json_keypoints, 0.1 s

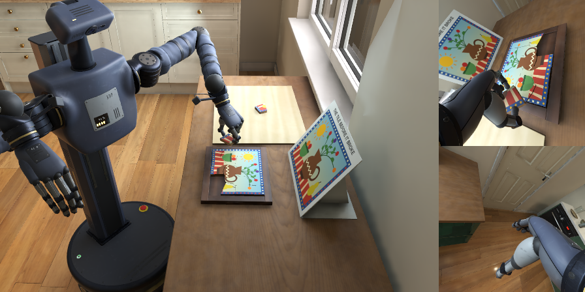R 419 -320 313, 0 0 -100, 100 0 0, 96, tips 15 -12 123, 21 106 124, 4 106 125, -13 107 122, -28 104 102. L 378 338 69, -2 0 -100, -98 18 2, 28, tips 17 -18 107, 16 -77 108, 6 -45 63, -10 -42 56, -22 -42 51. Base. Camera 1071 -532 891, -51 60 -61, 77 64 -1
{"right": {"points": [419.4, -320.3, 433.1, 361.4, -320.3, 313.1, 477.4, -320.4, 313.0], "thumb": [15.0, -12.0, 123.1], "index": [21.1, 105.6, 124.2], "middle": [4.0, 106.3, 125.3], "ring": [-12.5, 106.7, 121.6], "little": [-28.1, 104.4, 102.2]}, "left": {"points": [380.0, 338.5, 188.8, 354.2, 342.9, 69.2, 401.7, 334.0, 68.4], "thumb": [16.6, -17.7, 107.1], "index": [16.0, -77.2, 108.0], "middle": [6.5, -44.9, 62.8], "ring": [-10.0, -42.3, 55.9], "little": [-21.9, -42.0, 50.8]}, "base": [0.0, 0.0, 0.000]}

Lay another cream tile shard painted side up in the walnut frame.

{"right": {"points": [420.0, -320.3, 433.0, 361.9, -320.3, 313.0, 477.9, -320.4, 313.0]}, "left": {"points": [405.4, 296.6, 187.9, 388.0, 295.5, 68.0, 421.0, 297.5, 67.8], "thumb": [16.7, -23.8, 105.4], "index": [17.1, -69.6, 105.7], "middle": [6.5, -44.4, 63.5], "ring": [-10.6, -41.8, 56.5], "little": [-21.4, -41.6, 51.0]}}
